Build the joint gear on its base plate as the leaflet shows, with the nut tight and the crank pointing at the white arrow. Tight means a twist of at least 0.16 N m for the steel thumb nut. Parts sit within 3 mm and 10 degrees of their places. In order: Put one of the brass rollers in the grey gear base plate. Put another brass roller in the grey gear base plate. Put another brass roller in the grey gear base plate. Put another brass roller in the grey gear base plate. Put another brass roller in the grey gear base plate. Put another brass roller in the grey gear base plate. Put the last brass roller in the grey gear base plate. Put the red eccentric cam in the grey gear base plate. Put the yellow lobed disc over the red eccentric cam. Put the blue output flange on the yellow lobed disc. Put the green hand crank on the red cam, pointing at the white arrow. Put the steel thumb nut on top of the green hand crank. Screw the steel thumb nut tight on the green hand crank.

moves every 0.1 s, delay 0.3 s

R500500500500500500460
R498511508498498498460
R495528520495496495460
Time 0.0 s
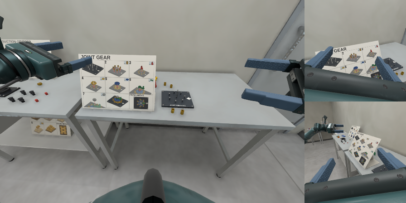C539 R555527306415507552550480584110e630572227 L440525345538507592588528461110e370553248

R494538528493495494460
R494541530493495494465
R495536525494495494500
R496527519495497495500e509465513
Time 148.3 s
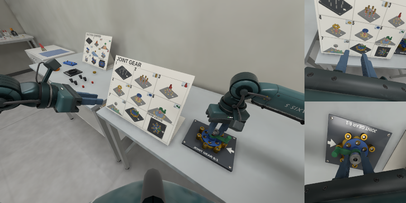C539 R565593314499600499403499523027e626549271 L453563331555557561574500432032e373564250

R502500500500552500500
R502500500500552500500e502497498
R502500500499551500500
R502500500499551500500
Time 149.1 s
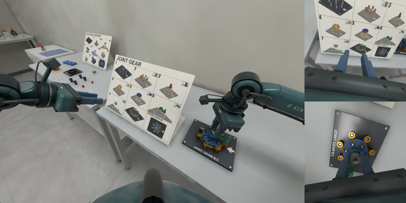C539 R565593314498600501523499597027e627548270 L452562331555557560574500432032e373564251

R502500499499552500500
R502499499499552500500e500498500
R502499499499552500500
R502499499499551501500
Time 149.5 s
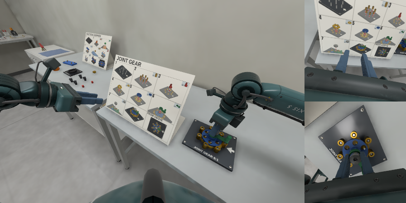C539 R565593314498600502586500552027e627549270 L452562331555557560574500432032e373564251

R501499499499551501500
R501499499499552500500
R501499499500552500500
R501499499500551501500e501497499
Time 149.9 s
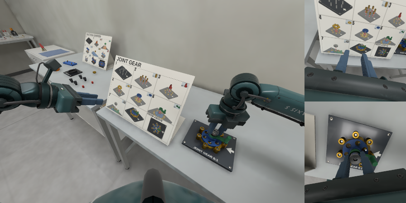C539 R565593314500600502597501476027e626550270 L452563331555557560574500432032e373564250

R501499499499551501500
R501499499499552500500
R501499499500552500500
R501499499500548500500
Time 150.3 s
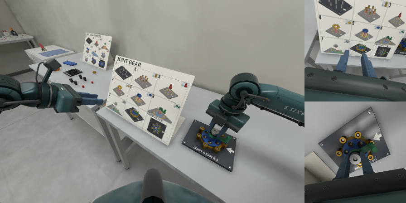C540 R565593314500600502551501414027e626550271 L452563331555557560574500432032e373564250

R500499499499529500500
R500499500499510500500
hold
hold
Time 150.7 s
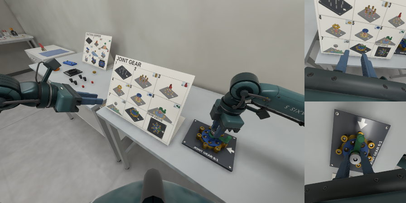C540 R566593314500600501477501403027e626550271 L452563331555557560574500432032e373564250

hold
hold
hold
R501498500
hold
hold
R500500500500500500500
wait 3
R500499500500476500514
R500498500500452500506
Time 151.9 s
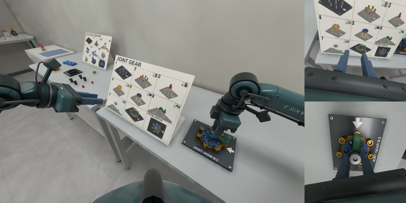C539 R565593314500600500468500405027e626551271 L452563331555557560574500432032e373564251

R500498500500444500500
R500500500500443500500
R500501500501443500500
R500500500501444500500
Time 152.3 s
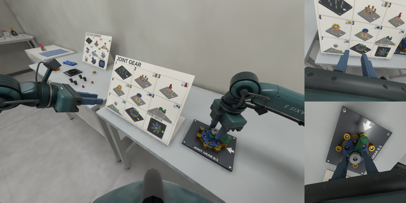C539 R565593314500600501514501401034e626550271 L452563331555557560574500432032e373564251

R500500500500444500500
R500500500500443499500e502496499
R500500500501443500500
R500500500501444500500
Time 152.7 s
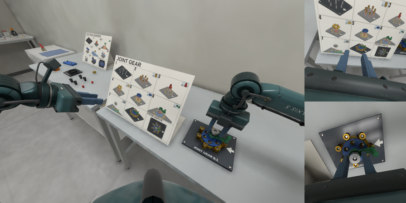C539 R565593314499600502585501447033e626551271 L452563331555557560574500432032e373564251

R500501500500443500500
R500500500500443500500
R499500500500444500500
R499500500500444500500
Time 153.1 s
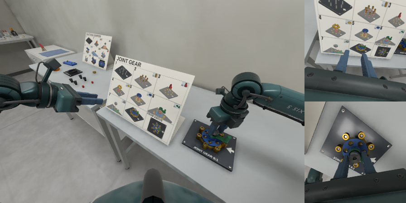C539 R566593314499600502598501520033e627550270 L452563331555557560574500432032e373564251

R500500500501443500500
R500500499501443500500e501496499
R500500499500443499500
R500500500500443499500
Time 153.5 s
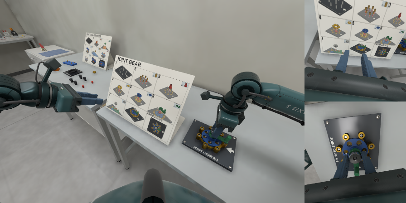C539 R565593314498600501538500592033e626550270 L452563331555557560574500432032e373564251

R500500500500443500500
R500500500500444500500
R500500500500444500500
R500500500500443500500
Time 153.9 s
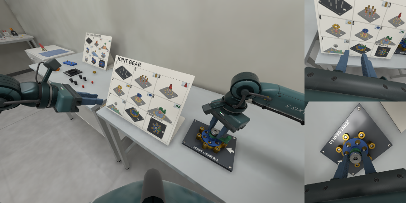C539 R565593314499600500453499588033e626549271 L452563331555557560574500432032e373564250

R500500500501443500500
R501500500501443500500
R501500500500444500500e501496500
R500500500500448499500
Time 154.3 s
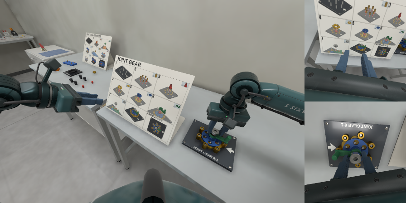C539 R565593314499600499402499521033e626549271 L452563331555557560574500432032e373564250

R500500500500467499500
hold
hold
hold
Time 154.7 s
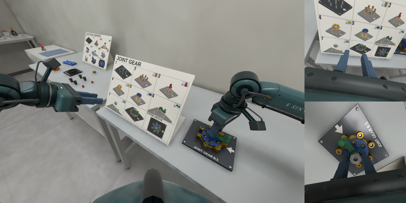C539 R565592314500600500416500445033e626548271 L452562331555557560574500432032e373564251

hold
hold
R500501500
hold
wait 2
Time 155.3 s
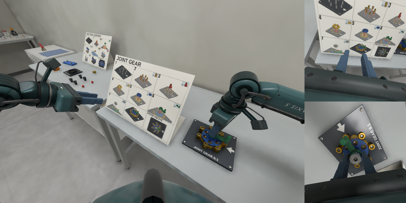C539 R565592314500600500418500442033e626548271 L452562331555557560574500432032e373564251

R500500500500523501467
R500500500500546501500
R500500500500553500500
R500500500500554500500
R501500501500554500500
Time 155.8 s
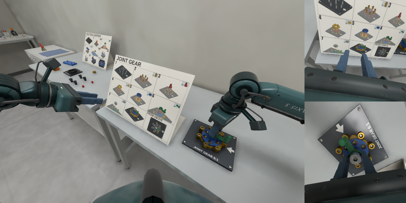C539 R565593314500600500411499454031e626548271 L452562331555557560574500432032e373564251

R501500501499554500500e501498499
R501500501500554500500
R501500500500554500500
R502500500499554500500
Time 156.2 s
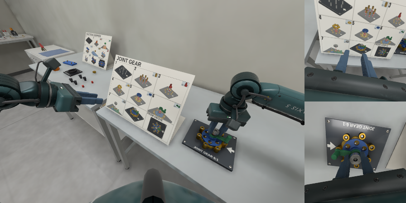C539 R565593314499600500406499534026e626549271 L452562331555557560574500432032e373564251

R502500500499554500500
R502500500500554500500
R502500500499554500500
R502500499499554500500e501497499
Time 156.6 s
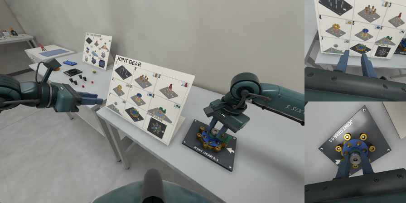C539 R565593314498600500461499592026e627549270 L452563331555557560574500432032e373564250

R502500499499555500500
R502500499499554500500
R502500499499552500500
R502499498499541500500
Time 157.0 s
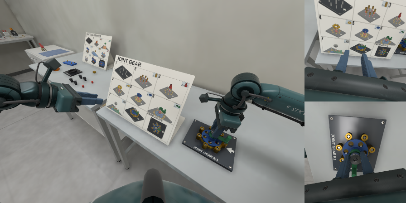C539 R565593314498600502542499591026e627550270 L452563331555557560574500432032e373564250

R502499498499528500500
R501499498499522500500
R501499498499522501500
R501499498499522501500
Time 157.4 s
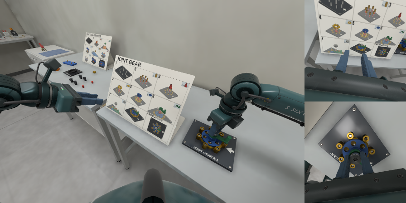C540 R565593314499600502592500539026e626550270 L452563331555557560574500432032e373564250

R501499498499521500500
R501499498499521500500
R501499498499522500500
R501499498499521500500
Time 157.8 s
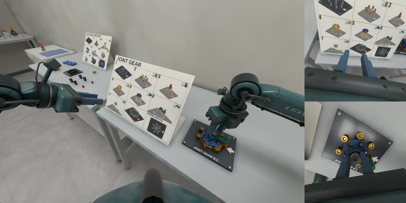C540 R565593314499600502600501505026e626550270 L452563331555557560574500432032e373564250

R501499498499521501500
R501499498499522501500e501497499
R500499498499522500500
R500499498499521500500
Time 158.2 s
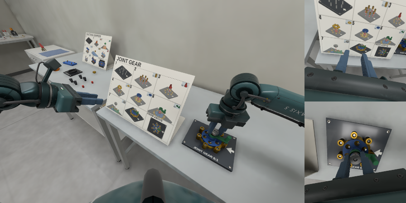C540 R565593314500600502596501473026e626551270 L452563331555557560574500432032e373564250

R500499498499520501500
R500499498499516501500
R500499498500511500500
R500500500500497500500
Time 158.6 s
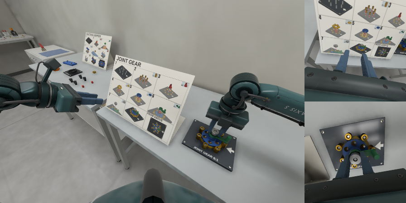C540 R565593314500600502582501443026e626550271 L452563331555557560574500432032e373564250

hold
hold
hold
hold
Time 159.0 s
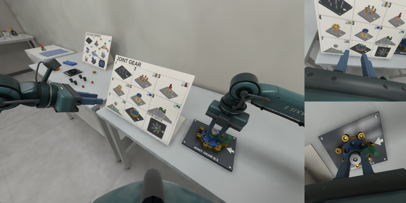C539 R565593314500600502574501433027e626551271 L452563331555557560574500432032e373564251

R500500500500506500500
R500500500500513500500
R500500500500511500500
hold
hold
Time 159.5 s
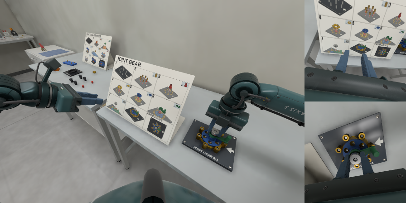C539 R565593314500600502574501432026e626551271 L452563331555557560574500432032e373564251

R500500500500502500518
hold
hold
hold
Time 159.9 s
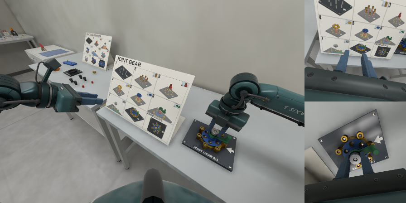C539 R565593314500600502568501427027e626551271 L452563331555557560574500432032e373564251

R500498500
R500488500
R501477500501500500500
R504473501503498499500
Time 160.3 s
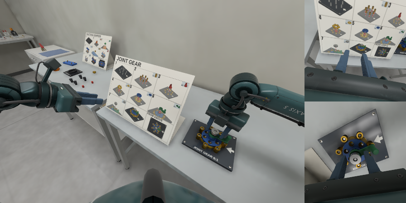C539 R565593314500600502567501426045e626551271 L452563331555557560574500432032e373564251

R508474503505495498500
R516478504508492496500
R522483505511489494500
R526489506512488494500
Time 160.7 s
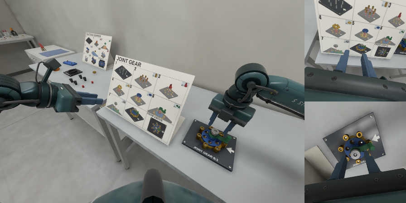C539 R566585314501600504568502426045e626548271 L452563331555557560574500432032e373564251

R527494507512488494500
R528497507512489494500
R528497507512489494500
R528496507512488494500
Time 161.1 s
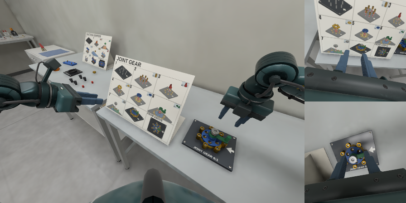C539 R575577317506598520578507438045e630544264 L452563331556557560574500432032e373564251

R528496507512488494500
R528496506512489495500
R528495506512489495500
R527495506512488494500
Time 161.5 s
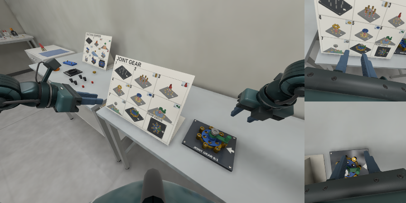C539 R588576320510592539589509455045e635542248 L452563331556557560574500432032e373564251

R527495506512488494500
R527496506513489494500
R526496506513489494500e495492466
R526495506512488494500
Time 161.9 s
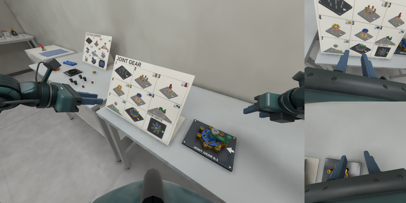C539 R600574322509582557596508473045e637536230 L452563331556557560574500432032e373564251

R525495505511489495500
R515497502507494497500
hold
R500500501
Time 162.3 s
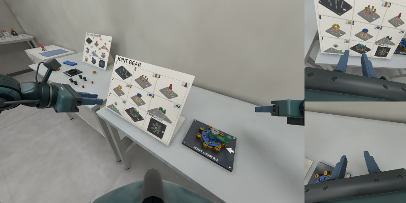C539 R612572325505569572600501492045e635532215 L452563331555557560574500432032e373564250

hold
hold
hold
hold
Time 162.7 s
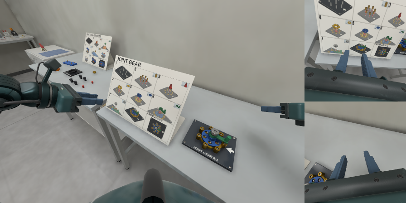C539 R616571326503564577600499497045e634531211 L452563331555557560574500432032e373564250

hold
hold
hold
hold
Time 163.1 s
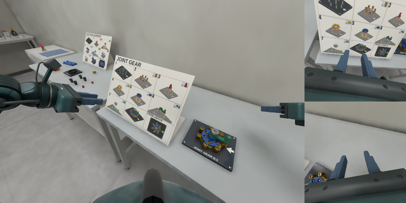C539 R616571326503564577600499497045e634531211 L452563331555557560574500432032e373564250

hold
hold
hold
hold
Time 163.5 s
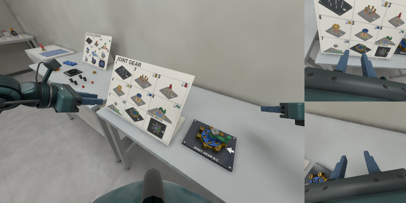C539 R616571326503564577600499497045e634531211 L452563331555557560574500432032e373564250

done
